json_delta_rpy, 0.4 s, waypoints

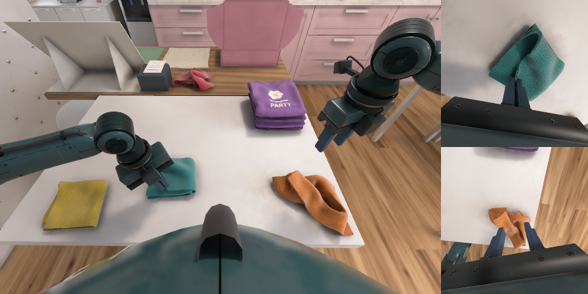R 399 -247 970, 9 0 -100, 34 -94 3, 41. L 372 153 837, 7 -18 -98, 55 -82 19, 3. Base. Head 0 49. Camera 108 0 1288, 66 0 -75, 0 -100 0

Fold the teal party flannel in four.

{"right": {"position": {"x": -0.1, "y": 0.1, "z": 0.1}}, "left": {"position": {"x": -8.6, "y": 15.0, "z": 9.4}, "rotation": {"roll": -13.0, "pitch": -1.5, "yaw": 0.1}, "grip": 0.04}, "base": {"forward": -0.1, "left": 0.2, "turn_left": 0.0}}
